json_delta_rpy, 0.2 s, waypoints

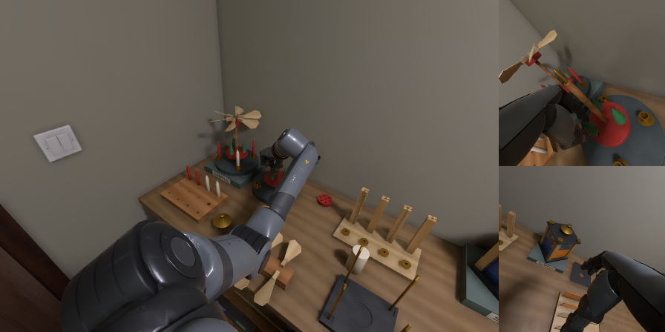R 550 -256 1149, 0 0 -100, 100 0 0, 96, tips 17 -13 122, 29 106 123, 6 107 125, -18 107 121. L 586 583 945, 3 4 -100, -13 -99 -5, 1, tips 16 -33 123, 24 -56 125, 6 -45 65, -13 -42 58. Base. Head 54 36. Camera 102 71 1471, 48 65 -59, 81 -59 0

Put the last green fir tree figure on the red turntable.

{"right": {"position": {"x": -0.5, "y": -0.3, "z": 0.2}, "thumb": {"thumb_x": 0.0, "thumb_y": 0.1, "thumb_z": 0.0}}, "left": {"position": {"x": -0.8, "y": 0.1, "z": 0.8}, "rotation": {"roll": 0.0, "pitch": -0.2, "yaw": -0.1}, "grip": 0.00, "thumb": {"thumb_x": 1.4, "thumb_y": -6.0, "thumb_z": -1.5}, "index": {"index_x": -1.0, "index_y": 6.7, "index_z": -2.3}, "middle": {"middle_x": 0.0, "middle_y": 0.4, "middle_z": 0.2}, "ring": {"ring_x": 0.1, "ring_y": 0.0, "ring_z": -0.1}}, "head": {"pan": -0.1, "tilt": 0.0}}
